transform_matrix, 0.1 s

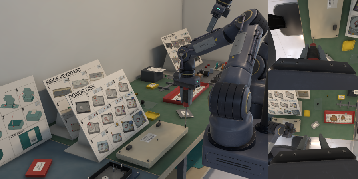R 325 -326 463, 39 5 -92, 15 -99 1, 38. L 349 -130 166, 0 0 -100, 98 -18 0, 29. Base. Camera -235 1229 754, 50 -80 -34, -85 -53 -2
right matrix: 0.909 0.149 0.389 0.325 0.140 -0.989 0.052 -0.326 0.393 0.008 -0.920 0.463; gripper: 0.038
left matrix: 0.181 0.983 0.000 0.349 0.983 -0.181 -0.001 -0.130 -0.001 0.000 -1.000 0.166; gripper: 0.029
base: 0.000 0.000 0.000

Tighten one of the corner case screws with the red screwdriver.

right matrix: 0.909 0.149 0.389 0.326 0.140 -0.989 0.052 -0.327 0.392 0.007 -0.920 0.463
left matrix: 0.390 0.921 0.006 0.349 0.921 -0.390 -0.005 -0.130 -0.003 0.008 -1.000 0.163; gripper: 0.000
